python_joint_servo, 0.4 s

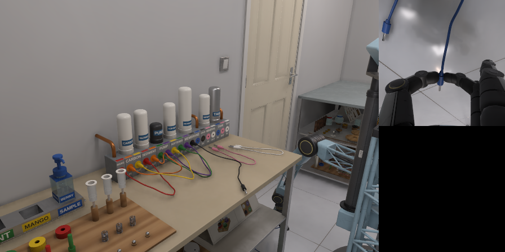R joints -80 80 -2 82 -28 21 46, 260 653 110, 20 -5 -98, 51 86 6, 7, tips 0 -18 157, 30 101 174, 0 13 159, -30 94 177. Torso joints 117. Base. Camera -1349 -71 1415, 67 67 -33, 71 -70 0
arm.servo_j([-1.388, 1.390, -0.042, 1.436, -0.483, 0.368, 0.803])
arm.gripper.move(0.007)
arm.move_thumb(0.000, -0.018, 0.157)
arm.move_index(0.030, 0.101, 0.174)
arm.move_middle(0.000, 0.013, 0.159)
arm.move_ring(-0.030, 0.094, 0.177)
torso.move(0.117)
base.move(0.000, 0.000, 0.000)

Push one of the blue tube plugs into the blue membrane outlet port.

arm.servo_j([-1.321, 1.265, -0.023, 1.519, -0.515, 0.400, 0.695])
arm.gripper.move(0.000)
arm.move_thumb(0.000, 0.003, 0.143)
arm.move_index(0.030, 0.108, 0.170)
arm.move_middle(0.000, -0.021, 0.134)
